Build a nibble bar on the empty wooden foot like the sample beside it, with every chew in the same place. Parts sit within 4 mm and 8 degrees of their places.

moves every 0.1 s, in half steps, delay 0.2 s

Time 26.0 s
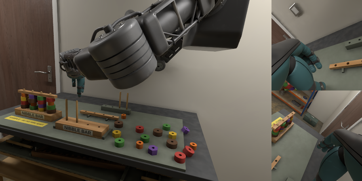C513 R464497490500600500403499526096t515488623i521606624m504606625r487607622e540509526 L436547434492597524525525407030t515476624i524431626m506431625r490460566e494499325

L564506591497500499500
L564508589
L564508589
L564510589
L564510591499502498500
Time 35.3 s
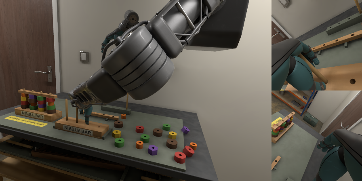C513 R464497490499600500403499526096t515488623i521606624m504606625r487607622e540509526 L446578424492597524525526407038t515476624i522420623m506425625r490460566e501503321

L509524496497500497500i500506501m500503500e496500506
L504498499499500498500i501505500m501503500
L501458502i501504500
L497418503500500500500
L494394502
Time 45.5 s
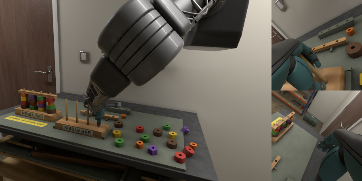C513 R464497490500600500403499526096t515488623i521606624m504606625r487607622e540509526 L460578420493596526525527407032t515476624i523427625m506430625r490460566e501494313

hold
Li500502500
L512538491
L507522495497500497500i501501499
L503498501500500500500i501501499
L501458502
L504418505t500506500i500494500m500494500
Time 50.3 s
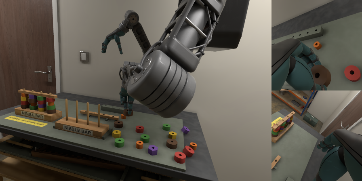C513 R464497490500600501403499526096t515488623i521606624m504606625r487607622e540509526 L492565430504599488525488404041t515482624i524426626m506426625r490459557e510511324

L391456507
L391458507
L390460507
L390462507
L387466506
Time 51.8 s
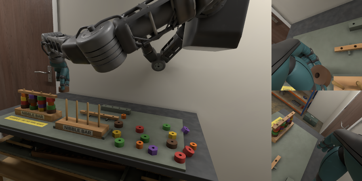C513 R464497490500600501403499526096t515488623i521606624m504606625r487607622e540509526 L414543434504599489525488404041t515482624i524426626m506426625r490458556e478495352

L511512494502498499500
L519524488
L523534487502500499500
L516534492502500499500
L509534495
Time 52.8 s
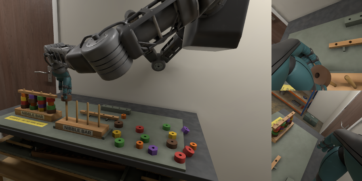C513 R464497490500600501403500526096t515488623i521606624m504606625r487607622e540509526 L418555432505599490526490404041t515482624i524426626m506426625r490458556e482500350

L499590498
L499582498t501483497i499510498m500509498r500499500
L500562500t500494499i500503499m500503499r500499500
L500542500t500501500i500499500m500499500r500501500
L497518499t500503500i500497500m500497500r500501500
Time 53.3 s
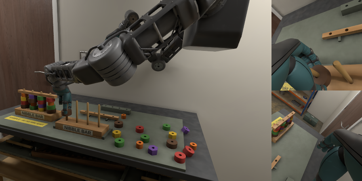C513 R464497490500600501403500526096t515488623i521606624m504606625r487607622e540509526 L418575432505599490526489404041t515482624i524426626m506426625r490457556e485505356

L499506498t500504500i500495500m500495500
Lt500508500i499490500m500491500r500501504
Lt500505500i499493500m500494500r500501505
Lr500501505
L499488498r500501506e495492491
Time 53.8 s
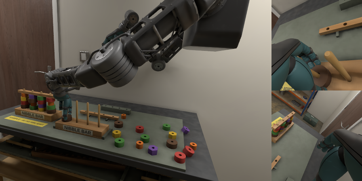C513 R464497490500600501403500526096t515488623i521606624m504606625r487607622e540509526 L418580432504599490526490404053t515488624i524420626m506419625r490458557e486506358

L500468500t501499500i500501500
L504438499r500500503
L515416499t500497500m500503500
L534410494t500496500m500502500
L558416489t500499500r500500501
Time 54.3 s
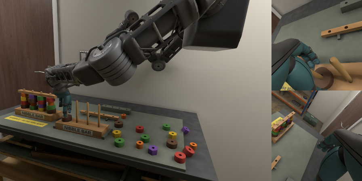C513 R464497490500600501403500526096t515488623i521606624m504606625r487607622e540509526 L418573432504599490526489404058t515490624i523417626m506417625r490460565e485504355

L581430482t500495500i500503500m500503500r501500500
L590442479t500499500i500500499m500501500r500500501
L599462478t500495500i500502500m500503500r500500499
L605480478t500502500m500499500r499500500
L609500476t500502500m500499500
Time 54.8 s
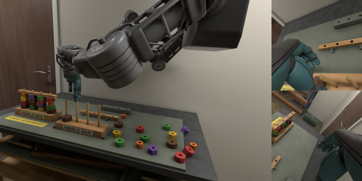C513 R464497490500600500403500526096t515488623i521606624m504606625r487607622e540509526 L434553428504599490526490404050t515485624i523419626m506420625r490460566e489502337

L607516477
L605530478r501500500e541498450
L603538478497500499500
L599544478
L597548480
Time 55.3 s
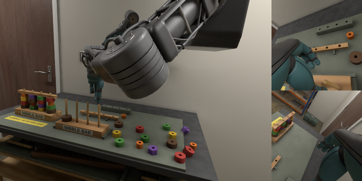C513 R464497490500600500403500526096t515488623i521606624m504606625r487607622e540509526 L462554423504599490526489404051t515486624i523420626m506419625r490460566e500502322

L597552479
L595552479
L597552479
L597550479
L595550479498500501500
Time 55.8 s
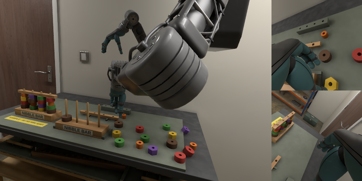C513 R464497490500600500403500526096t515488623i521606624m504606625r487607622e540509526 L487566417504599489526488404052t515486624i523420626m506419625r490459566e513503313

L591548481
L575540484
L555530488
L531518492
hold
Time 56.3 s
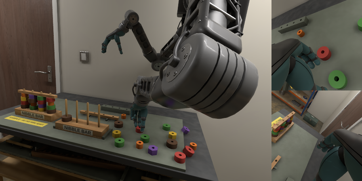C513 R464497490500600500403500526096t515488623i521606624m504606625r487607622e540509526 L511579412504599488526488404052t515486624i523420626m506419625r490459566e526505308

hold
hold
hold
hold
L504516500
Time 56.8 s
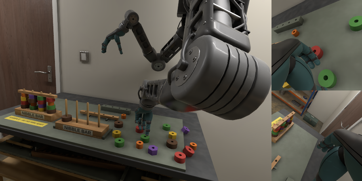C513 R464497490500600501403500526096t515488623i521606624m504606625r487607622e540509526 L515581411504599488526487404052t515486624i523420626m506419625r490459566e528505307

L509532501t500495500i500505500m500505500
L511540500
L504538500t500495500i500505500m500505500
L500524500501502502500t500496500i500506500m500505500
Lt500496500i500506500m500505500
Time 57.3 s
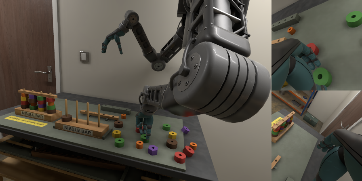C513 R464497490500600501403500526096t515488623i521606624m504606625r487607622e540509526 L516587411504599488526487404043t515482624i523424626m506424625r490459566e530506309

L502500499500500500500t500496500i500507500m500505500
L502500499t500501500i500501500m500503500
L498498501t501492499i500505499m500503499
L486488503t501482496i499508497m500506497r500500497
L469472508t502476494i499511497m500509496
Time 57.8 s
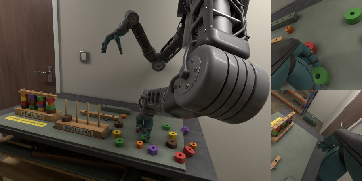C513 R464497490500600501403500526096t515488623i521606624m504606625r487607622e540509526 L516589411503599488526488404038t515482625i524429626m506429626r490459566e530507309

L447450512i499511497r500500497
L431434515i499513497m499510497r500500497
L421424517
L419422518i498513497r500500497
L417422518
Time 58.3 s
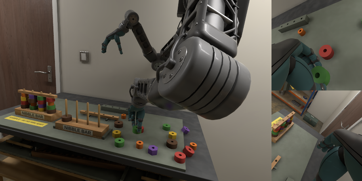C513 R464497490500600501403499526096t515488623i521606624m504606625r487607622e540509526 L504578414503599488526488404034t515479624i525430625m506429625r490459561e524506310

L419424518r500499497
L415426519
L413432520
L408438522m501510497r499499498
L403446521
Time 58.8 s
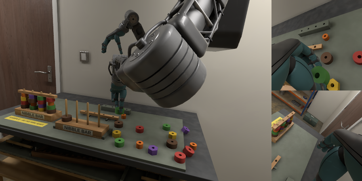C513 R464497490500600501403499526096t515488623i521606624m504606625r487607622e540509526 L483558418503599488526488404034t515479624i524430625m505430625r490458557e511502313

L397454522
L396462524
L394472525
L391480524
L393488523
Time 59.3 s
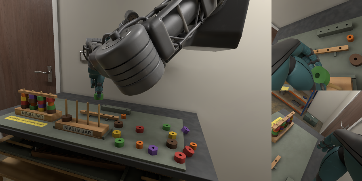C513 R464497490500600501403499526096t515488623i521606624m504606625r487607622e540509526 L457545424504599489526488404034t515479624i524430625m506429625r489458556e497501323

L398494524
L417498518
L442500511
L472500504
L491500504
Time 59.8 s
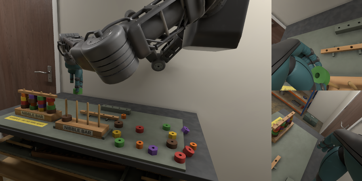C513 R464497490500600501403499526096t515488623i521606624m504606625r487607622e540509526 L432543430504599489526488404034t515479624i524430625m506429625r489458556e486500338

hold
hold
L509514495502500499500
L514530491504500499500
L514538491504500499500
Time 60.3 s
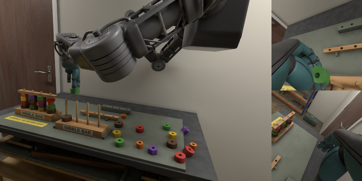C513 R464497490500600501403500526096t515488623i521606624m504606625r487607622e540509526 L429543430504599489526488404034t515479624i524430625m506429625r489458556e485499341

L507536497504500499500
L504532499
L502530499
L502534499
L502544499
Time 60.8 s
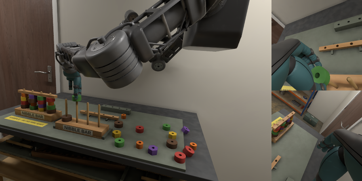C513 R464497490500600501403500526096t515488623i521606624m504606625r487607622e540509526 L432552429505600491526490404034t515479624i524430625m506429625r489458556e488502339

L501566497
L501582497
L503588497t503478495i497513497r500499500e512516515
L501580497t502483497i498510498m500508498
L501560497t501494499i500503499m500503499r501500500
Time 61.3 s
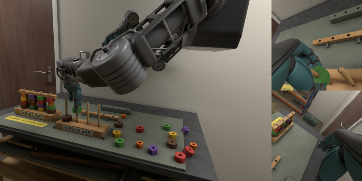C513 R464497490500600501403500526096t515488623i521606624m504606625r487607622e540509526 L432569428505599491526490404034t515479624i524430625m506429625r489458556e491506341

L502540499t499501500i501499500m500499500r500501500
L499518498t500503500i500497500m500497500
Lt500505500i500495500m500495500
Lt500508500i499491500m500491500r500501505
Lt500505500i499493500m500494500r501502506
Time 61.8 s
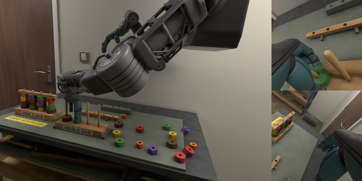C513 R464497490500600501403500526096t515488623i521606624m504606625r487607622e540509526 L432580428505600491526490404039t515482624i525427626m506427625r490458556e492509344

Lt500502500r501502506
L500492500r500501505
L500472500r500500504
L500444500
L498416501
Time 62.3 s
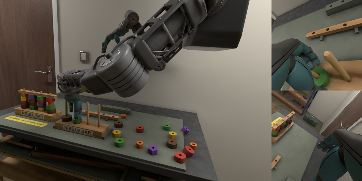C513 R464497490500600501403500526096t515488623i521606624m504606625r487607622e540509526 L433579428505599491526490404052t515487624i524419626m506420625r490460564e492509344

L504400500r500500501
L515394499
L540410498t500497500i500501500m500502500
L571440497t500490499i500505499m500505499r500500498
L599472497t500496500i500502500m500502500r499500500
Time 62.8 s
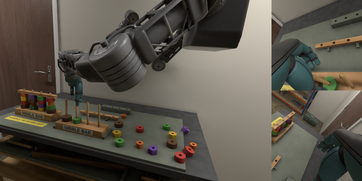C513 R464497490500600500403500526096t515488623i521606624m504606625r487607622e540509526 L434556428504600491526491404052t515487624i524419626m506420625r490460566e490504338

L609492495499498498500t501489499i500506500m500506499r500500498
L611506494t500503500i500500501m500499500r500500501
L611514494i500499500
L611520494500500500500
L607524496498498501500
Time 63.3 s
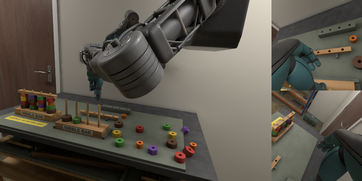C513 R464497490500600500403500526096t515488623i521606624m504606625r487607622e540509526 L461551427505599491527490404040t516479624i524424626m506424625r490460565e497504326

L607530496
L606532497
L607536494
L605538495
L605538495498498501500
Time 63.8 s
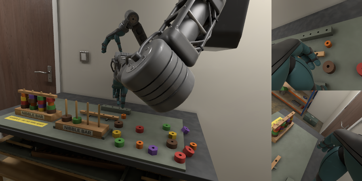C513 R464497490500600500403500526096t515488623i521606624m504606625r487607622e540509526 L489558426504599490528489404046t515483624i524422625m506423625r490460566e509507320

L605538495
L605540495
L603540495e554514495
L604540497500498500500e554512497
L604538497
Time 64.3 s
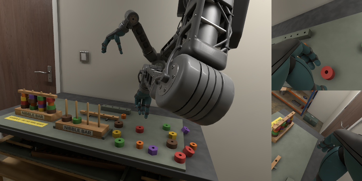C513 R464497490500600500403500526096t515488623i521606624m504606625r487607622e540509526 L516568424504599489529488405046t515483624i524422625m506423625r490460566e524511316

L603538495
L600538494498500501500
L586532495
L565524497
L538516499
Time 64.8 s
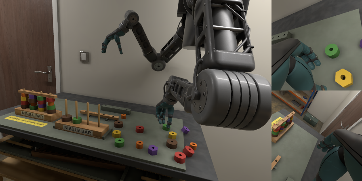C513 R464497490500600500403500526096t515488623i521606624m504606625r487607622e540509526 L543579423504599488530488405046t515483624i524422625m506422625r490460566e540514316

L517506500
hold
hold
hold
hold
L504518499500504500500
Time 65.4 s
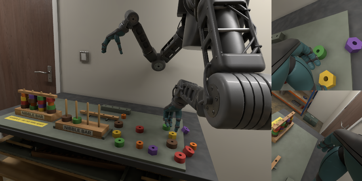C513 R464497490500600501403500526096t515488623i521606624m504606625r487607622e540509526 L550581423504599488530488405046t515483624i524422625m506422625r490460566e546515317

L509534496500508500500t500495500i500505500m500504500
L507542497
L504538500t500495500i500505500m500504500
L501524502t500497500i500505500m500504500
Lt500497500i500505500m500504500
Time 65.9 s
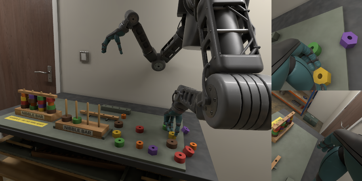C513 R464497490500600501403500526096t515488623i521606624m504606625r487607622e540509526 L551588423503599488526488404038t515479624i524427625m506426625r490460566e546515317

Lt500502500i500501500m500504500
Lt500497500i500502500m500501500
L500498500t501487498i499505499m500503499r500500498
L498480501t502479495i499509498m500506498r500500497
L490458502t502479494i499511497m500508497r500500497
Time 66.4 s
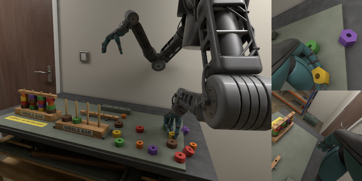C513 R464497490500600501403500526096t515488623i521606624m504606625r487607622e540509526 L551590423503599488526488404034t515479624i524430626m506429625r490460566e546516318

L462440501t501479495i499513497m499511497r500500497
L432432502t501480495r500500497e452492490
L410432504500498500500r500500497
L401438503t502479494r500499497
L396444503
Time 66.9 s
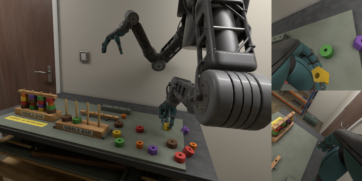C513 R464497490500600501403500526096t515488623i521606624m504606625r487607622e540509526 L541577423503599488526488404031t515477624i524431626m506430625r490460561e541514316

L393448504r500499498
L393454504
L390458503r500499498
L387464502500498500500
L386466504
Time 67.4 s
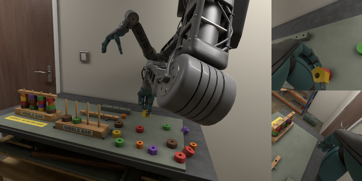C513 R464497490500600501403499526096t515488623i521606624m504606625r487607622e540509526 L514563424503599489527488404031t515477624i524431626m506430625r490458557e525511316

L388468504
L386468504
L386470503500498500500
L386472503
L386472503
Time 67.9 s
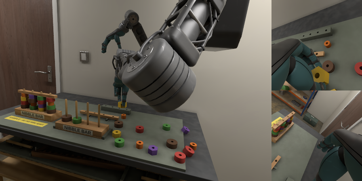C513 R464497490500600501403499526096t515488623i521606624m504606625r487607622e540509526 L484554425504599489528488405031t515477624i524431626m506430625r490458556e510507319

L386472504
L389472506501498502500
L394472503
L415478502
L439484502
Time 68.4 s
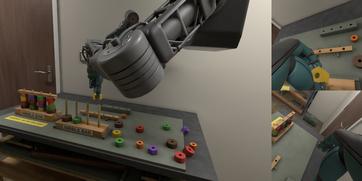C513 R464497490500600501403499526096t515488623i521606624m504606625r487607622e540509526 L455546426504599489529489405031t515477624i524431626m506430625r490458556e497503326

L468494501
hold
L500500500
hold
L502502499
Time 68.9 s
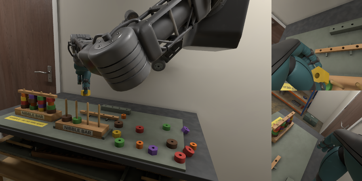C513 R464497490500600501403500526096t515488623i521606624m504606625r487607622e540509526 L444543426504599489529489405031t515477624i524431626m506430625r490458556e492501331

L509514496502500499500
L514528492504500500500
L514536492
L509536496
L504532499
L502530499
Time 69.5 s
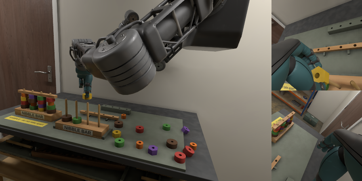C513 R464497490500600500403500526096t515488623i521606624m504606625r487607622e540509526 L446548425503600491529491405031t515477624i524431626m506430625r490458556e495503329

L499534498
L500544500
L502566499
L504582499
L503586497
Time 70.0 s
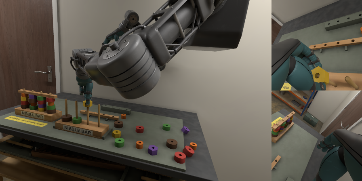C513 R464497490500600501403500526096t515488623i521606624m504606625r487607622e540509526 L446558425503600491529491405031t515477624i524431626m506430625r490458556e497505329

L502580495t501484496i499509497m500508497r500499500
L501560497t500495499i499503499m500503499
L501540497t500501500i500499500m500499500r500501500
L502520499t500503500i500497500m500497500r500501500
Lt500505500i500495500m500495500
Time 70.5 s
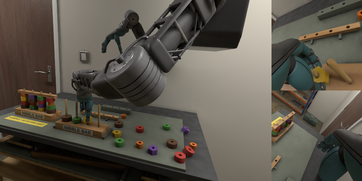C513 R464497490500600501403500526096t515488623i521606624m504606625r487607622e540509526 L447578424503600491529491405032t515477624i524430625m506430625r490457556e500510333

Lt500507500i500492500m500493500r500501504
Lt500504500i500495500m500496500r500502506
L501502497r500502506
L501486497r500500505
L501466497r500500504
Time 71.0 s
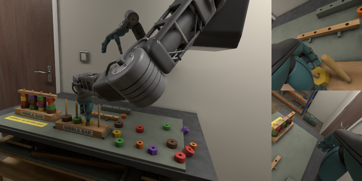C513 R464497490500600501403500526096t515488623i521606624m504606625r487607622e540509526 L447580424503600491529491405047t515484624i524422626m506422625r490459560e501511333

L498432501
L499406503e481472477
L510394498
L526400495t500504500i500497500m500496500
L558438489t500505500i500495500m500495500
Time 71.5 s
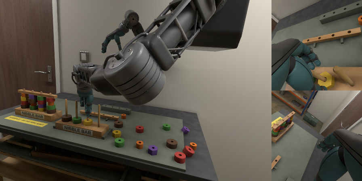C513 R464497490500600501403500526096t515488623i521606624m504606625r487607622e540509526 L447567424503600491529491405047t515484624i524422625m506422625r490460566e499507330

L587484482t500505500
L609520476499502498500m500498500
L609530478
L607534479
L607536477497500499500
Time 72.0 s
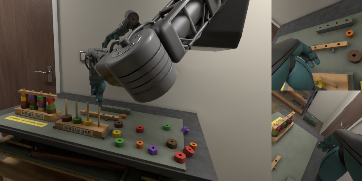C513 R464497490500600500403500526096t515488623i521606624m504606625r487607622e540509526 L464555421503600491529490405057t515489624i524417625m506417625r490460566e504503319

L607534477497502499500
L607534479
L607534477
L607534477
L605534478498502501500
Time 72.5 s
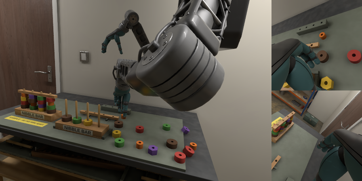C513 R464497490500600500403500526096t515488623i521606624m504606625r487607622e540509526 L492564415503599490528489405057t515490624i524417625m506417625r490460566e517502310

L607534479
L607534479
L607534477499502498500
L603534478
L599532480
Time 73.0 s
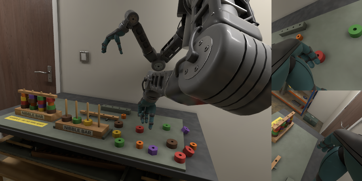C513 R464497490500600500403500526096t515488623i521606624m504606625r487607622e540509526 L520573409503599489527489404057t515490624i524417625m506417625r490460566e532501304

L584526483
L562520487498500501500
L532512494
L515504499
hold
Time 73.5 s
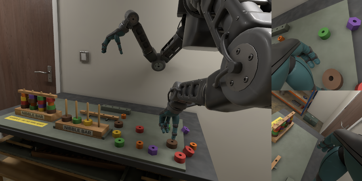C513 R464497490500600500403500526096t515488623i521606624m504606625r487607622e540509526 L543581404503599488526488404057t515490624i524417625m506417625r490460566e545500301

hold
L504518499
L507534497t500494500i500505500m500505500
L508542499
L502538499t500495500i500505500m500505500
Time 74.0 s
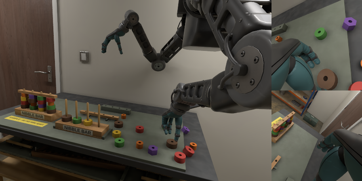C513 R464497490500600501403500526096t515488623i521606624m504606625r487607622e540509526 L545582404503599488526487404057t515490624i524417625m506417625r490460566e546500302

L500524500t500496500i500505500m500505500
Lt500496500i500505500m500505500
Lt500501500i500506500m500505500
Lt501496499i500502499m500502499
L500496500t501486498i499504499m500504498r500499498
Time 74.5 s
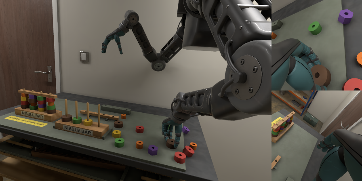C513 R464497490500600501403500526096t515488623i521606624m504606625r487607622e540509526 L546590404503599488526488404044t515484624i524425626m506425626r490460566e548503303

L496480501t502477496i499507499m500507498r500500497
L489462504t501478496i499510499m500509498r500500497
L462448508t501479496i499512498m500512497r500500497
L433442515i498513497r500500497
L411444519r500500497e437498502
